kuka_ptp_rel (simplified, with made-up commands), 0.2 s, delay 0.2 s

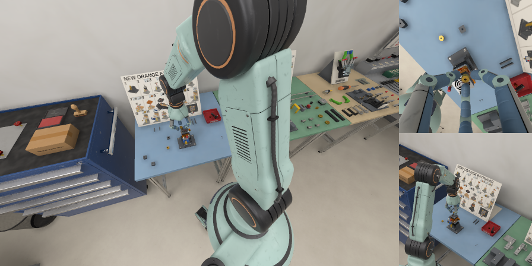R joints 4 15 115 0 43 80, 417 -30 139, 1 0 -100, 11 -99 1, 23, tips 0 -19 146, 17 10 147, -16 10 147. Torso joints 287. Base. Camera 28 164 678, 45 -36 -82, -63 -77 0

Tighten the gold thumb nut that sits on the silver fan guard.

GRIP(20.2)
SET_thumb({thumb_x 0.0, thumb_y 1.7, thumb_z 0.0})
SET_index({index_x -1.3, index_y -0.6, index_z -0.3})
SET_middle({middle_x 1.5, middle_y -2.4, middle_z 0.3})
